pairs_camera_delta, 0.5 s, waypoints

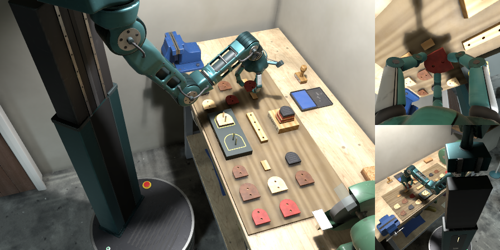R 254 -161 1363, 2 66 75, -69 55 -46, 50, tips 0 -34 152, 28 16 151, -29 17 152. Base. Camera 1870, -1 -66 -75

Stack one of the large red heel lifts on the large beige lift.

position x=-96 y=+83 z=-73 rotation rx=-0.5 ry=+0.0 rz=+0.6 grip=-15 thumb thumb_x=+0 thumb_y=+26 thumb_z=-11 index index_x=-31 index_y=-17 index_z=-16 middle middle_x=+32 middle_y=-19 middle_z=-18 | base forward=+0 left=+0 turn_left=+0.0
